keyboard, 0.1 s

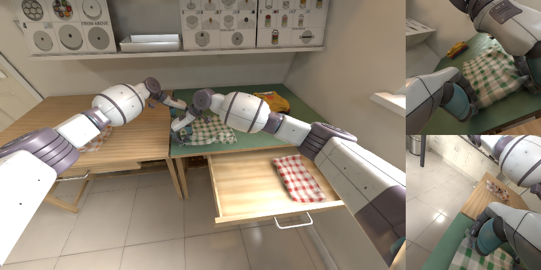R -102 524 474, 1 100 0, -99 1 -11, 4, tips 22 51 150, 29 71 152, 6 79 154. L -127 524 634, 7 100 2, -97 8 -22, 5, tips 22 -47 151, 29 -71 152, 6 -74 153. Base. Head -9 46. Camera 1323, 0 72 70, 100 0 0

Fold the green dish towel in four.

R> d1 x4 index 0 -1 0 middle 0 -1 0 L> d1 x5 middle 0 2 0
